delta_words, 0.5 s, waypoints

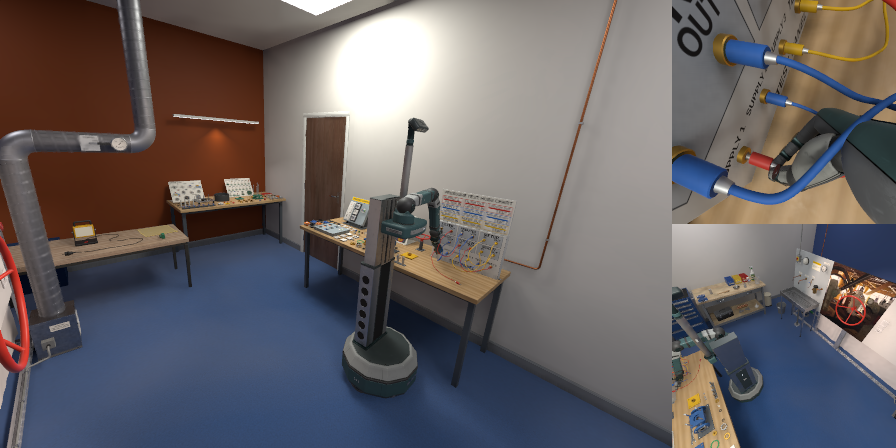R 888 845 2202, 3 59 80, 49 69 -53, 0, tips 14 39 125, 16 56 126, 7 44 66. Base. Camera 1711, 2 28 96, 100 -5 0

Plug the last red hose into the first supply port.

R right 11 up 7 away 13 tipaway 0 open 1t502515495i502486495m500501497 B500500500
